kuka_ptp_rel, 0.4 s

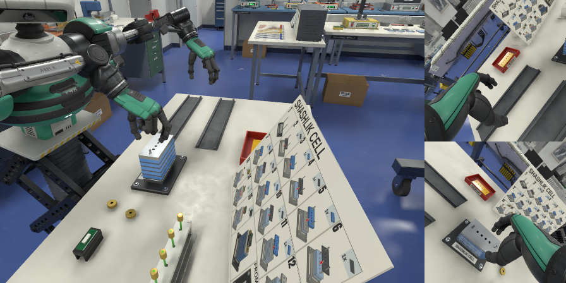R joints 116 45 -97 131 68 -75 74, 418 -40 142, -1 -1 -100, 96 29 -1, 48, tips 15 15 124, 24 78 125, 7 78 125, -10 41 62, -21 39 57. L joints 107 98 -80 131 88 -70 23, 414 322 182, 0 -1 -100, -98 21 0, 77, tips 15 -1 124, 24 -93 125, 7 -93 126, -10 -40 66, -22 -39 59. Torso joints 230. Base. Camera 777 -516 496, -30 78 -54, 93 36 0

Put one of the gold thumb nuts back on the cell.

R: PTP_REL {A1 -1.12, A2 11.86, A3 0.85, A4 2.60, A5 7.47, A6 9.84, A7 -24.94}
R: GRIP(49.4)
R: SET_ring({ring_x 0.2, ring_y -0.1, ring_z 1.8})
R: SET_little({little_x -0.3, little_y -0.5, little_z 2.4})
L: PTP_REL {A1 0.12, A2 0.10, A3 0.12, A4 0.06, A5 0.14, A6 -0.11, A7 -0.04}
L: GRIP(77.0)
